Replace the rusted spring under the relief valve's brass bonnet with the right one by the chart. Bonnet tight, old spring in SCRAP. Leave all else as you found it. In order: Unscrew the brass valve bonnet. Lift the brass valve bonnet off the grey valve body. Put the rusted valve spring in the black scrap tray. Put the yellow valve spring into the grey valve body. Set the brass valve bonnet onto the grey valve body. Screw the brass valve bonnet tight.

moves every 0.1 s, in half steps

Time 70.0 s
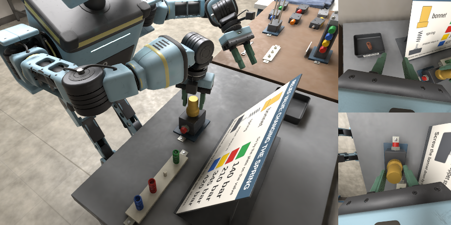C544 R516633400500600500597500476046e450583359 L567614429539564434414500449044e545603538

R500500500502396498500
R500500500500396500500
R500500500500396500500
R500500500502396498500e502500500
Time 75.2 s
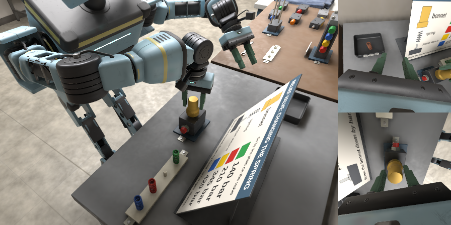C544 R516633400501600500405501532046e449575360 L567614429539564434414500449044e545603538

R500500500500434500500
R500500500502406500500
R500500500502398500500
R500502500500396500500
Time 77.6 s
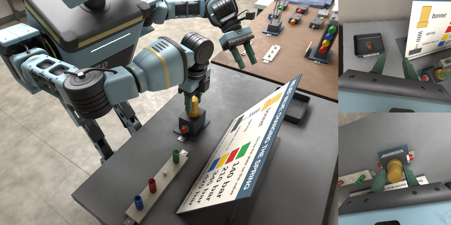C544 R516633400500600500553500585046e450585359 L567614429539564434414500449044e545603538

R500500500500396500500
R500500500502420500500
R500500500500460500500
R500500500500490500500
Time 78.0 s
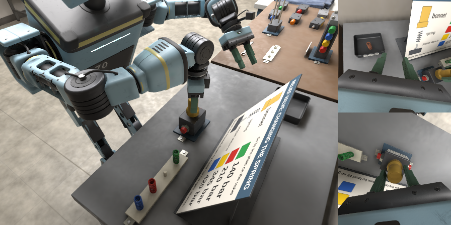C544 R516633400500600500499500600046e451586359 L567614429539564434414500449044e545603538

hold
hold
R500500500500500500460
R500500500500500500460
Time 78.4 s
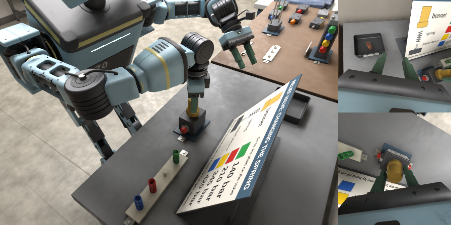C544 R516633400500600500499500600038e451586359 L567614429539564434414500449044e545603538

R500500500500500500462
hold
R500500500500524500500
R500500500500566500500e500492500
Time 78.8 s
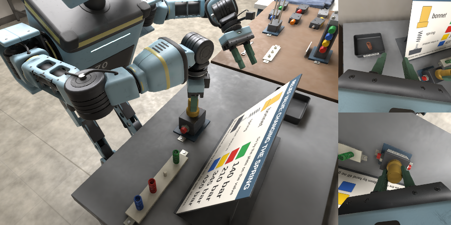C544 R516633400500600500501500600034e451586359 L567614429539564434414500449044e545603538

R500500500498594500500
R500500500498602502500
R500500500498604502500
R500500500498604502500
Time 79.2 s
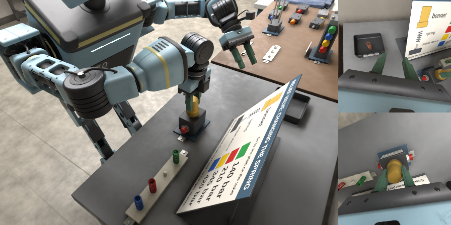C544 R516633400500600500571500571034e450585359 L567614429539564434414500449044e545603538

R500500500498604502500
R500500500498604502500
R500500500497604504500
R500500500497604504500
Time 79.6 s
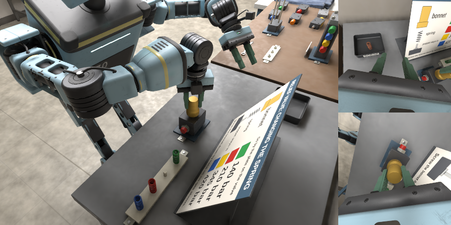C544 R516633400501600500600499501034e450584358 L567614429539564434414500449044e545603538

R500500500499604504500
R500500500499604504500e501484504
R500500500499604504500
R500500500499604504500
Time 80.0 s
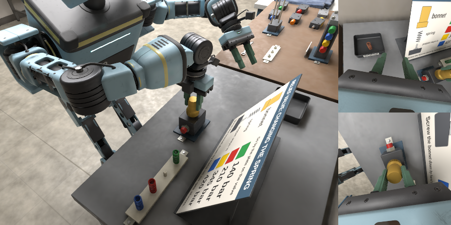C544 R516633400501600500578499438034e450582359 L567614429539564434414500449044e545603538

R500500500500604502500
R500500500500604502500
R500500500500604502500
R500500498500604502500
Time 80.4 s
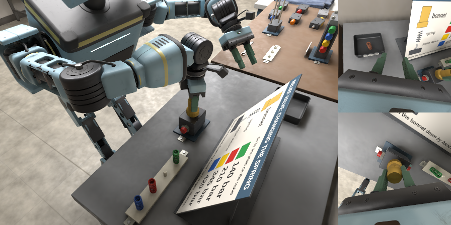C544 R516633400501600500503500400034e450580359 L567614429539564434414500449044e545603538

R500500498500604502500
R502500498500604502500
R502500498500604502500
R502500498500604500500
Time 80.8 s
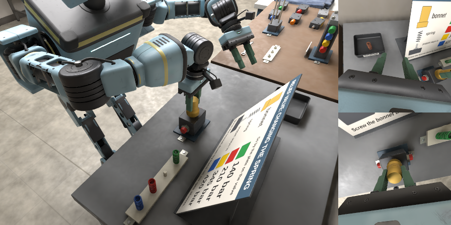C544 R516633400500600500432500427034e450579359 L567614429539564434414500449044e545603538

R500500498498604502500
R500500498498604502500
R500500498498604502500
R500500498498604502500
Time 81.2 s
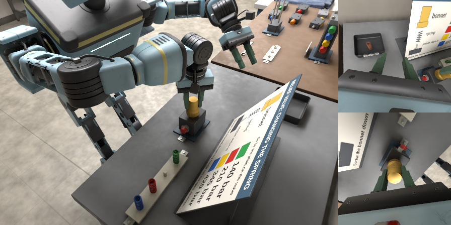C544 R516633400501600500400501495034e449577359 L567614429539564434414500449044e545603538

R500498498500580502500
R500498498500540502500
hold
hold
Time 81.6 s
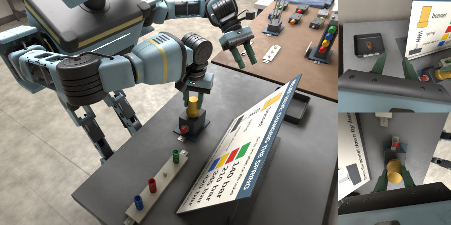C544 R516634400501600500405501532034e449576359 L567614429539564434414500449044e545603538

R500498498500498502512
hold
hold
hold
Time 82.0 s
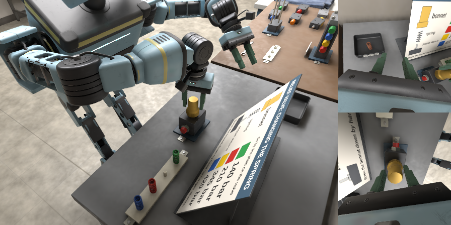C544 R516633400501600500405501531046e449576360 L567614429539564434414500449044e545603538

R500500500500494502500
R500502500500458500500e502498502
R500502500500418500500
R500500500500398500500
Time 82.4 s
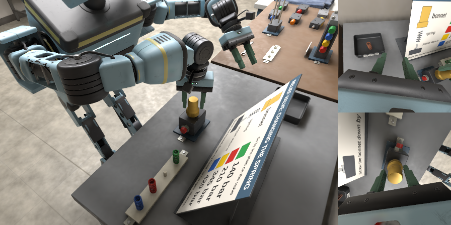C544 R516633400500600500400500501046e450576360 L567614429539564434414500449044e545603538

R500500500502396498500
R500500502502396498500
R500500500500396500500
R500500500500396500500
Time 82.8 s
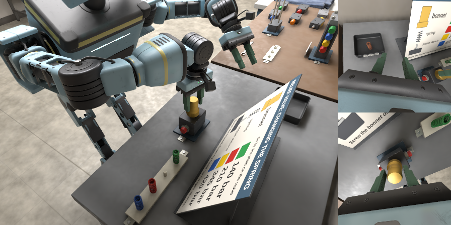C544 R516633400500600500428500430046e450579359 L567614429539564434414500449044e545603538

R500502500502398500500
R500500500502396498500
R500500500502396498500
R498500500500396498500
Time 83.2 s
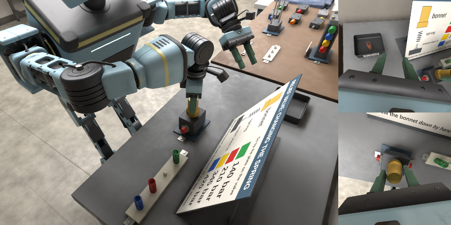C544 R516633400500600500497500400046e450581359 L567614429539564434414500449044e545603538

R500500500500396498500
R500500500500396500500
R500500500502396500500e504502503
R500500500502396500500
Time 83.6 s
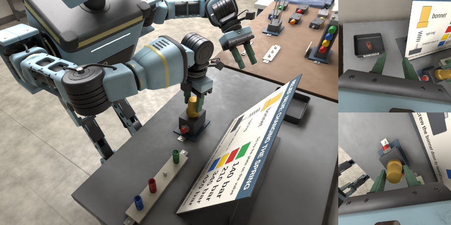C544 R516633400500600500568500427046e450583359 L567614429539564434414500449044e545603538

R500500500502398498500
R500500500502396498500
R500500500500396500500
R500500500500396500500
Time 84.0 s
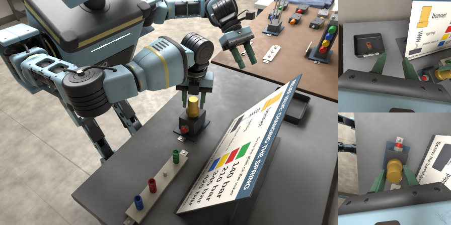C544 R516633400500600500600500495046e450584359 L567614429539564434414500449044e545603538

R500500500502396498500
R500500500502396498500
R500500500500396500500
R500500502500396500500
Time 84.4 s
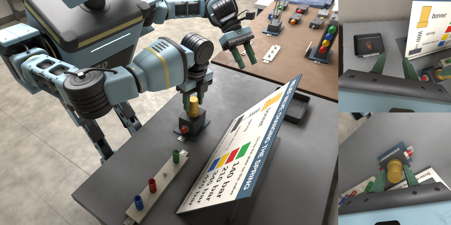C544 R516633400500600500575500566046e450585359 L567614429539564434414500449044e545603538

R500502500502396500500e500500500
R500502500502398498500
R500500500500404498500
R500498500500438500500
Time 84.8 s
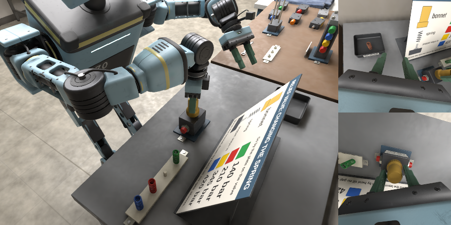C544 R516633400500600500509500600046e450586359 L567614429539564434414500449044e546603538

R500500500
hold
hold
R500500500500500500460
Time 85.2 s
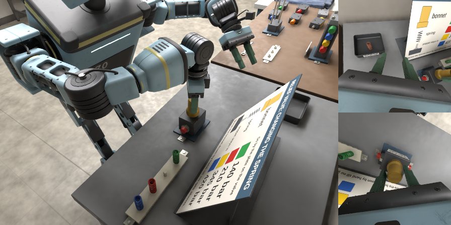C544 R516633400500600500499500600046e451586359 L567614429539564434414500449044e546603538

R500500500500500500460
R500500500500500500460
R500500500500500500490
R500500500500508500490
